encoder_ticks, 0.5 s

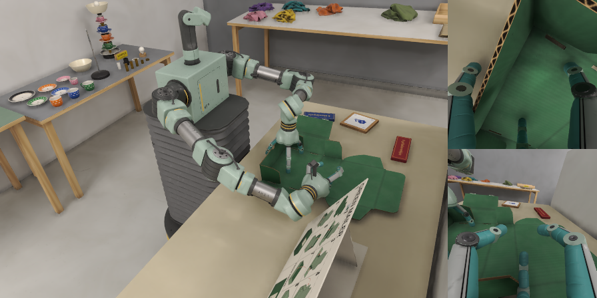R joints 77 27 -100 39 -19 83 161, 661 -98 98, 11 99 -11, 91 -14 -39, 59, tips 0 -38 146, 32 19 146, -31 21 146. L joints 78 15 -82 100 -138 119 105, 448 9 17, -5 0 -100, 47 88 -2, 142, tips 0 83 147, 71 -41 147, -71 -41 146. Torso joints 253. Base. Camera 904 -1035 878, -49 66 -58, 84 54 -8
2923,2357,910,2496,1831,2995,3876,59,0,-38,146,32,19,146,-31,21,146,2938,2217,1115,3180,473,3406,3239,142,0,83,147,71,-41,147,-71,-41,146,253,0,0,2048

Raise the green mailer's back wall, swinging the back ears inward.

2960,2436,917,2668,1755,2997,3713,59,0,-38,146,32,19,146,-33,18,146,2927,2218,1115,3168,479,3402,3233,133,0,76,149,69,-40,147,-69,-38,148,252,0,0,2048
